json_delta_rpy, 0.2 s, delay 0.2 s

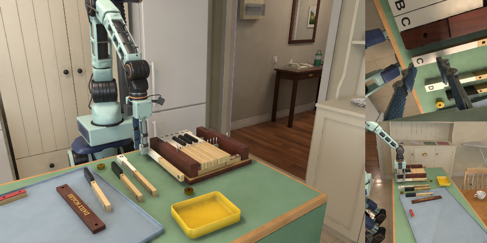R 367 11 50, -2 0 -100, 100 -1 -2, 49. Base. Camera 1254 -379 472, -79 52 -32, 55 84 0

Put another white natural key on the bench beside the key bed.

{"arm": {"position": {"x": -0.7, "y": 0.5, "z": -5.7}, "rotation": {"roll": 0.4, "pitch": 0.1, "yaw": 0.0}, "grip": 0.29}}
